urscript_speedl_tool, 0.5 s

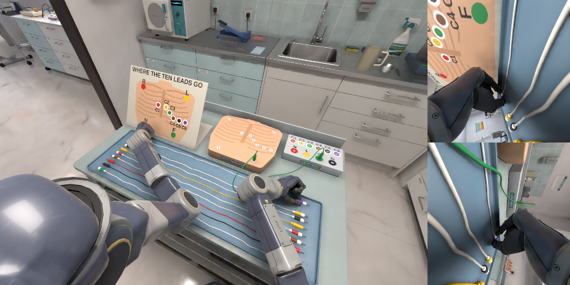R 301 602 308, 71 61 -35, 44 -1 90, 1, tips 15 35 125, 16 58 126, 6 44 74, -10 40 66, -22 39 60. L -357 602 632, -71 61 35, -44 0 -90, 1, tips 15 -34 125, 16 -57 126, 7 -43 74, -10 -40 66, -21 -39 60. Base. Camera 618, 0 71 70, 100 0 0

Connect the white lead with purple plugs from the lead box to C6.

speedl(in_tool([-0.025, -0.061, -0.030, 0.00, -0.06, -0.01]), a=5) # right
rq_move(254) # right
set_thumb([0.000, 0.004, -0.003]) # right
set_index([0.000, -0.004, -0.004]) # right
set_middle([0.001, 0.000, -0.009]) # right
set_ring([0.000, 0.000, -0.009]) # right
set_little([0.002, 0.000, -0.007]) # right
speedl(in_tool([-0.025, 0.062, -0.029, -0.01, -0.07, 0.00]), a=5) # left
rq_move(255) # left
set_thumb([0.002, -0.010, -0.003]) # left
set_index([0.001, 0.005, -0.003]) # left
set_middle([0.000, 0.000, -0.011]) # left
set_ring([0.000, -0.002, -0.009]) # left
set_little([-0.001, -0.002, -0.009]) # left
set_base([0.000, 0.000, 0.000])
